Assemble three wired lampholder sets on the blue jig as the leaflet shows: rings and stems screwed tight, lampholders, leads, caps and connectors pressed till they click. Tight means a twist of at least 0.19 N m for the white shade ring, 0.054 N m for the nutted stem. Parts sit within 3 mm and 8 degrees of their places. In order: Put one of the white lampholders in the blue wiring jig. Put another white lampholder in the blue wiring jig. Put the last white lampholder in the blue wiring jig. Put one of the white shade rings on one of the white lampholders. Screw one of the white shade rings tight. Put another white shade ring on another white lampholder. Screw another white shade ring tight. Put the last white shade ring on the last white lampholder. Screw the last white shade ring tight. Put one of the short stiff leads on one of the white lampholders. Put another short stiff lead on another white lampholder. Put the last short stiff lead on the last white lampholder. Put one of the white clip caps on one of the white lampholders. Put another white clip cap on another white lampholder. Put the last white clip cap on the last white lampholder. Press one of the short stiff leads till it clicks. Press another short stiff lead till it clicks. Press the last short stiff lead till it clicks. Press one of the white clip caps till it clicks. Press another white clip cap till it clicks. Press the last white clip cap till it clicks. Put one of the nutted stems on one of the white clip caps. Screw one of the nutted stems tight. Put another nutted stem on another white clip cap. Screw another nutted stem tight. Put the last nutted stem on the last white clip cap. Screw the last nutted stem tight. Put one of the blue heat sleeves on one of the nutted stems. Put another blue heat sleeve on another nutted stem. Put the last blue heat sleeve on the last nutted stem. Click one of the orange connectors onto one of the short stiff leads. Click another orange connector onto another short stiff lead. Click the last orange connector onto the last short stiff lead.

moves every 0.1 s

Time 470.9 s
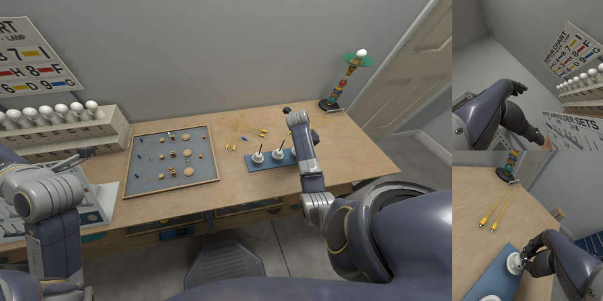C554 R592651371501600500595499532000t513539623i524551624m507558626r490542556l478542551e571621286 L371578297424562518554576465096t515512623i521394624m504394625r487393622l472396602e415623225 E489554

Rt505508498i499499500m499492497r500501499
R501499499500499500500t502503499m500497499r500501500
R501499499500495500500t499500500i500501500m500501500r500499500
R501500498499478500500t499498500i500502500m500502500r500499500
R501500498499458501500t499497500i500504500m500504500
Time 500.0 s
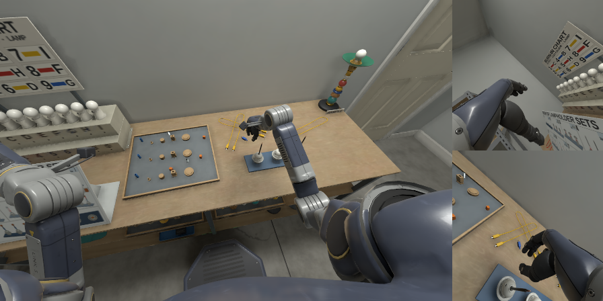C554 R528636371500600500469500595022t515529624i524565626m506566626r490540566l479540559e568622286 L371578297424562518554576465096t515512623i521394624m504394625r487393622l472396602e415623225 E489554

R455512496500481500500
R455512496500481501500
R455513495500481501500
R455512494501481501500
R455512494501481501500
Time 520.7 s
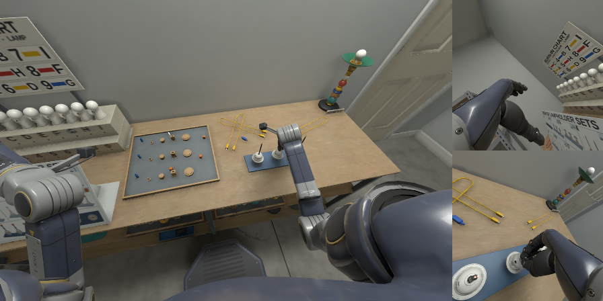C554 R566650366500600500563500578000t515541623i523550624m506556625r490540558l479540552e569627274 L371578297424562518554577465096t515512623i521394624m504394625r487393622l472396602e415623225 E489554

R501499500500558500500
R501499500500556500500r499501499l500501499
R500499499500537500500
R500499499500515500500
Rt501507498i499499499m500494498r500502499
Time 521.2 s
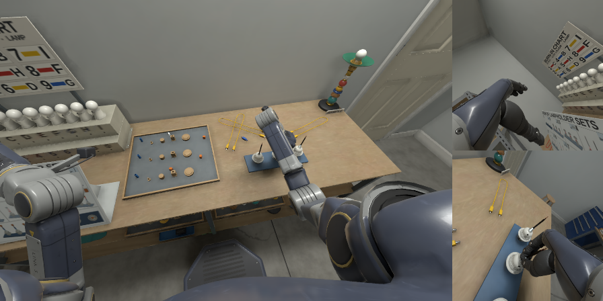C554 R566650366500600500599500511000t515541623i523550625m506556625r490542556l478541551e564620291 L371578297424562518554576465096t515512623i521394624m504394625r487393622l472396602e416623225 E489554

Rt501505498m500495498
Rt501504499m500496499r500501500
R500499499499498500500t500502499i500499500m500498499r500499500
R500499498500494500500t500499500i501500500m500500499e506500498
R501499498500477500500t500498500i500502500m500501499
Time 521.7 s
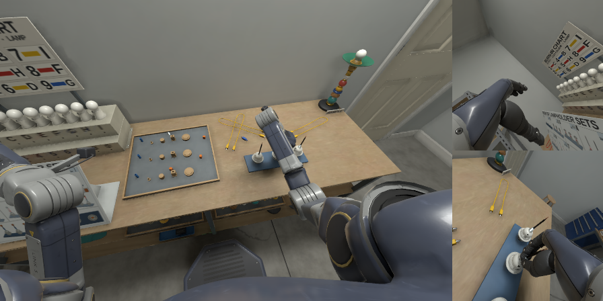C554 R566650366500600500599500515000t515540623i524550625m506557626r490542556l478542551e565620291 L371578297424562518554576465096t515512623i521394624m504394625r487393622l472396602e415623225 E489554

R501500498500456500500t500497500i500503500m500503500
R501500498500445500500t500496500i500504500m500504500
R500499498500443500500i500504500
R500499498501444500500t500499500
R501499499501445501500i500502500e508504475
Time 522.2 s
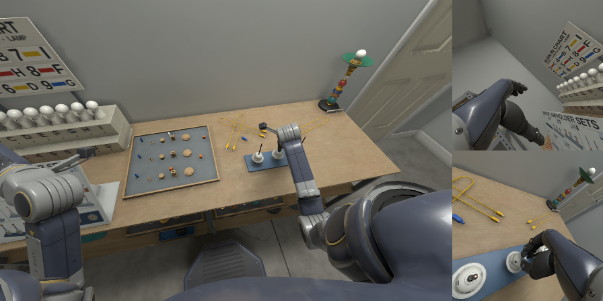C553 R566650365501600499545501589008t515535624i524555624m506561625r490542556l478542551e569627271 L371578297424562518554576465096t515512623i521394624m504394625r487393622l472396602e415623225 E489554

R501499500501446501500i500501500
R502499500501446501500t500499501i500504501m500499500r500499502l500499504
R501500500501445501500t500498501r500499506l500499503
R502499500501444501500r500499505l501498506
R502499499500442501500t500498500i500502500l500500503
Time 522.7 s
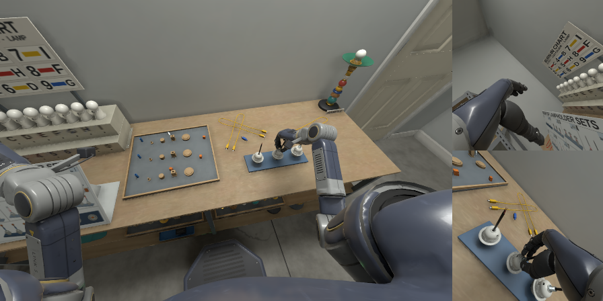C553 R566650365501600500447501585011t515534624i524559625m506561625r490541561l478540555e581623272 L371578297424562518554576465096t515512623i521394624m504394625r487393622l472396602e415623225 E489554

R501498500500441501500r500501504l500500503
R500498500500441501500l500500502
R500498500500441501500r500500502
R500497500500450501500r500500502e507462546
R499497500500473501500r500499501l501500501
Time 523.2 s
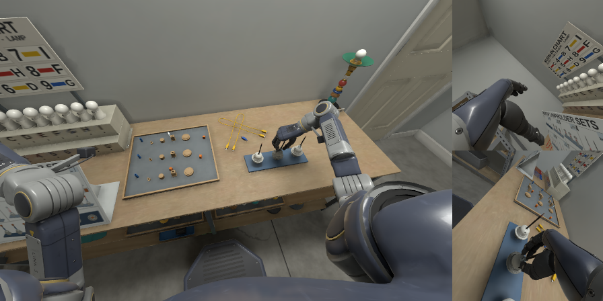C554 R566650365500600500400500496013t515533624i524561625m506561625r490541564l478540558e592604295 L371578297424562518554577465096t515512623i521394624m504394625r487393622l472396602e415623225 E489554

R500498499500492501500r500499501
Rr500499501l500499501
R500499499
Rt500505500i500496500m500495500
R500500500500501500500
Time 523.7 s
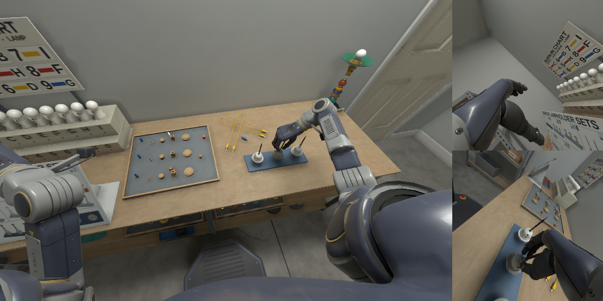C554 R566650366499600500401499489011t515534624i524560625m506560626r490540566l478539560e592602297 L371578297424562518554577465096t515512623i521394624m504394625r487393622l472396602e415623225 E489554

R500499499500502500500i500495500m500494500
R500499499500503500500t500499500i500495500m500494500
R499499499501505500500i500495500m500495500
R499499499501509500500i500495500m500499500
R500500498500519500500t500506499i499499500m500499499
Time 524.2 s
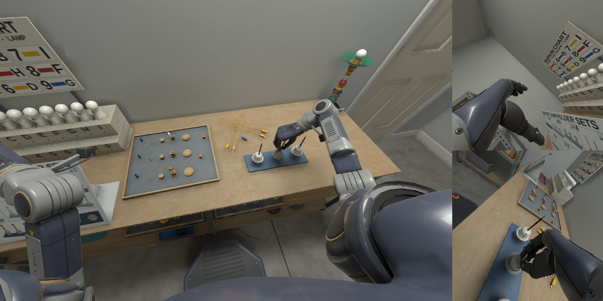C554 R566649366499600500400499497004t515534625i524553626m506552626r490540566l478539560e592604295 L371578297424562518554576465096t515512623i521394624m504394625r487393622l472396602e415623225 E489554

R501500498499537499500t501511497i499499499m500498498r500500498l501501498
R500500498500551499500t501509498m500496498r500500497
R499500498501556500500i499497498m499495497l501501497
R498499498501556500500t502507498i499496498m499494497r500500497
R498499499500557500500t502508497r500500497l500500498e470525468
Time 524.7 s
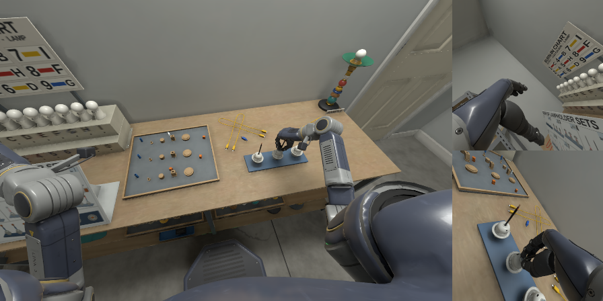C554 R566650366500600500435500576000t514537624i523553625m506553625r490540563l479540557e584621274 L371578297424562518554577465096t515512623i521394624m504394625r487393622l472396602e415623225 E489554

R498500499500557500500t503510497i499496498m500493497r500500497l500500498
R498499499500555500500m500494497r500500497l500500498
R498499499500554499500r500500497l500501498
R498499499500554499500i499495498l500501498
R499500500500554499500e494498520
